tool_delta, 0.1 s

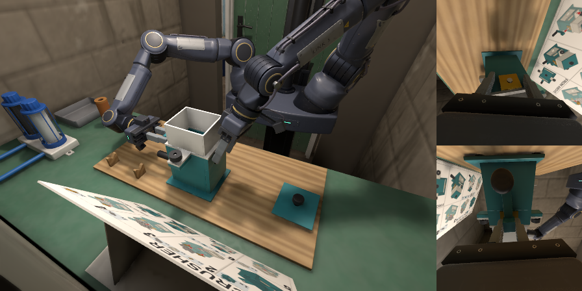R -160 376 502, 89 -1 -46, 46 6 89, 24. L 5 371 421, -40 91 -7, -44 -26 -86, 62. Camera 513, -1 63 77, 100 2 0

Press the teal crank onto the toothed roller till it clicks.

R500500503500500506477 L500500500
